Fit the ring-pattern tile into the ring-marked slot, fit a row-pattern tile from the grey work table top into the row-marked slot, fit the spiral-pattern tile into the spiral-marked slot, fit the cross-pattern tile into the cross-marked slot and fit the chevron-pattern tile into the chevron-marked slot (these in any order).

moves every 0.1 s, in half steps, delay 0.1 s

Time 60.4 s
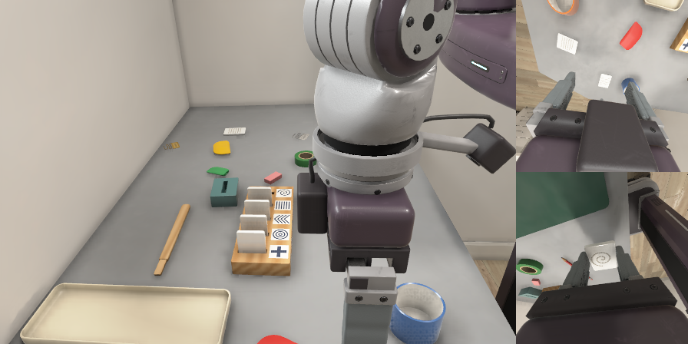C530 R583606475492593465598501479049e583485511 L516567305500600500510500599094e548450323

hold
hold
R496490498501496502500
R486478495503492508500
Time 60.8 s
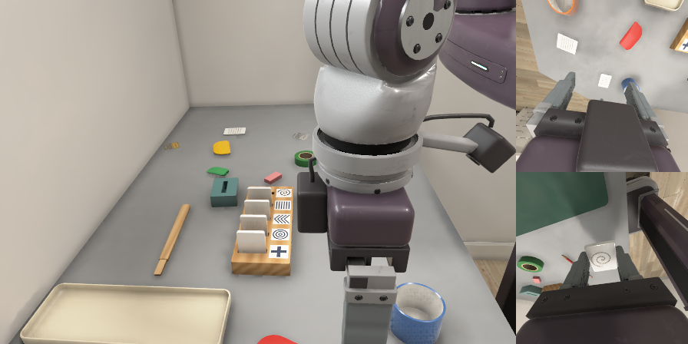C530 R583605475492593464598500479049e583484511 L516567305500600500510500599094e548450323

R464454489507478520500
R439436483511462534500
R412440474515444549500e463446445
R394456463515430559500
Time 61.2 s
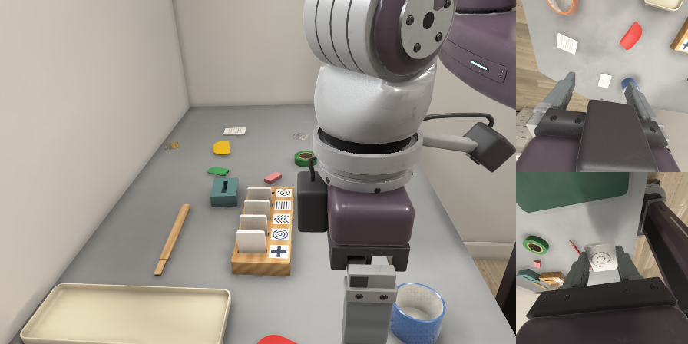C530 R578598474487593467599510491049e580475504 L516567306500600500510500600094e548450323

R386470459516424564500
R386476456515424566500
R388476449514424568500
R393474445511424567500
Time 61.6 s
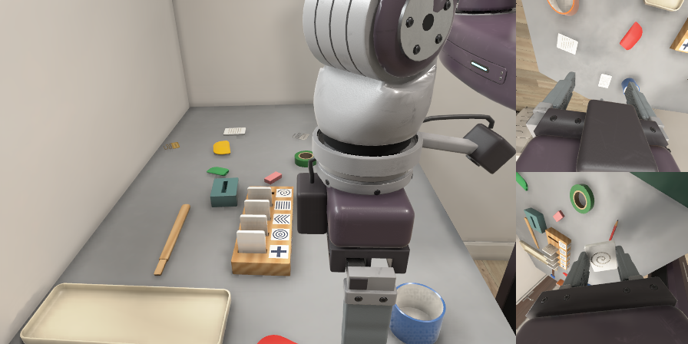C530 R553590465464586465573550547049e569471492 L516567305500600500510500599094e548450323

R397474440509426568500
R400476438508426570500
R403478435508426570500
R410480435506426571500
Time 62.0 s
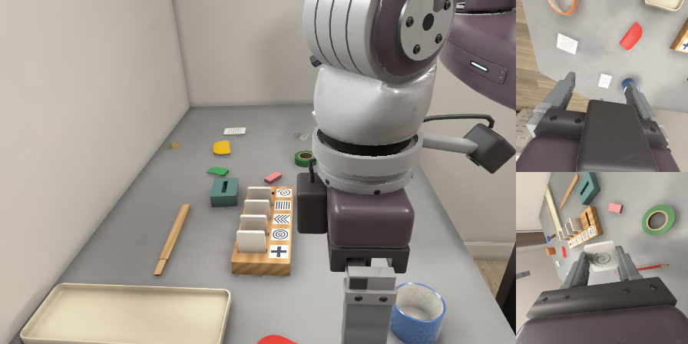C530 R530585453451569447510565575049e559476485 L516567305500600500510500599094e548450323

R415484434503426570500
R419490436502428572500
R423496435497428572500
R428508439496430571500
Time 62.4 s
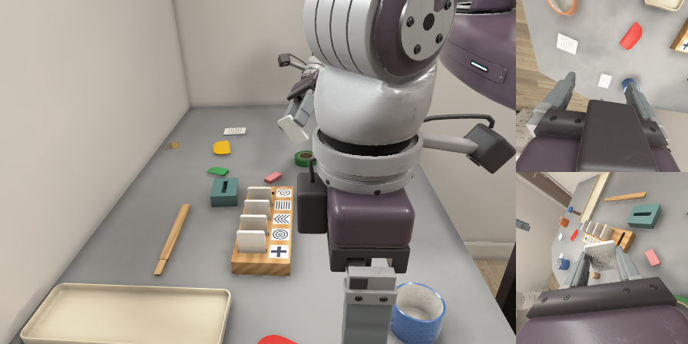C530 R511582439457547423440549563049e548488478 L516567305500600500510500599094e548450323

R438538444494436565500
R448566454492446556500
R466570468494462542500
R481560479496476528500
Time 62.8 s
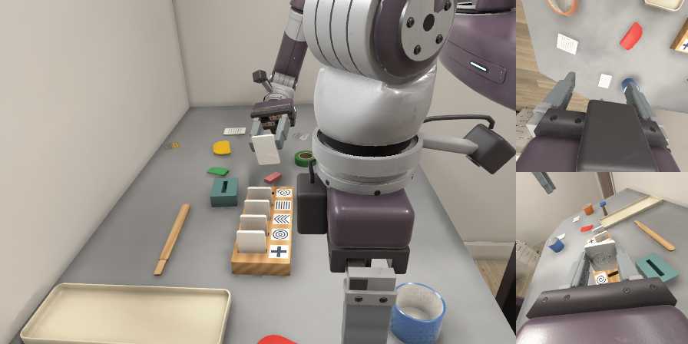C530 R497590428481529406404514523049e539513471 L516567305500600500510500599094e548450323

R492538489498486517500
R498520494499494508500
hold
R500502500
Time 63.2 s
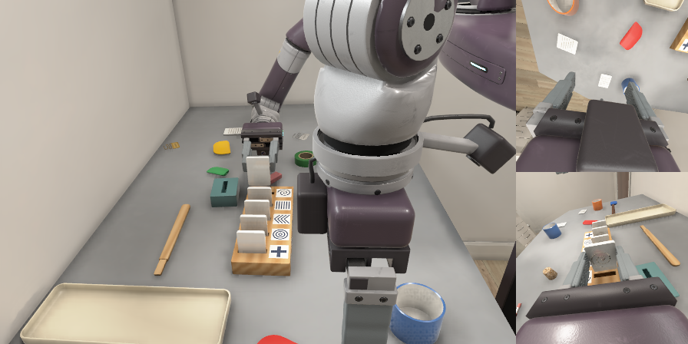C530 R494599425490525404401501510049e539530468 L516567305500600500510500599094e548450323

hold
hold
R503498500
hold
hold
